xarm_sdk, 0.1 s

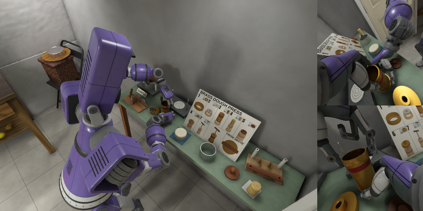R 516 213 868, 34 69 -63, 90 -43 2, 64, tips 18 4 125, 24 83 125, 7 83 125, -10 43 55. L 518 218 962, 1 -1 -100, -12 99 -1, 53, tips 21 -10 124, 23 -80 125, 5 -77 125, -10 -43 55. Base. Camera -5 -516 1854, 38 60 -71, 84 -54 -1
right.set_servo_cartesian([515.6, 212.8, 867.9, 178.5, -50.7, 65.5])
right.set_gripper_position(565)
right.move_thumb(17.8, 4.3, 124.8)
right.move_index(24.1, 83.2, 125.0)
right.move_middle(6.8, 83.1, 125.0)
right.move_ring(-10.2, 43.3, 55.4)
left.set_servo_cartesian([518.0, 218.1, 962.0, -179.6, 0.3, -173.3])
left.set_gripper_position(473)
left.move_thumb(20.5, -10.0, 124.4)
left.move_index(22.8, -79.5, 125.3)
left.move_middle(5.2, -77.5, 125.3)
left.move_ring(-10.0, -43.2, 55.2)
base.move(0.0, 0.0, 0.0)

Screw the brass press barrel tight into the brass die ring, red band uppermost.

right.set_servo_cartesian([515.3, 212.9, 867.7, 180.0, -50.8, 65.6])
right.set_gripper_position(435)
right.move_thumb(16.8, 15.3, 124.8)
right.move_index(24.1, 78.2, 125.0)
right.move_middle(6.8, 79.0, 125.0)
right.move_ring(-10.2, 43.3, 55.3)
left.set_servo_cartesian([516.4, 218.0, 961.8, -179.7, 0.3, -174.6])
left.set_gripper_position(345)
left.move_thumb(5.5, -38.0, 118.4)
left.move_index(23.1, -64.9, 123.2)
left.move_middle(6.3, -63.8, 121.3)
left.move_ring(-10.0, -42.8, 55.6)
base.move(-0.1, -0.1, 0.0)
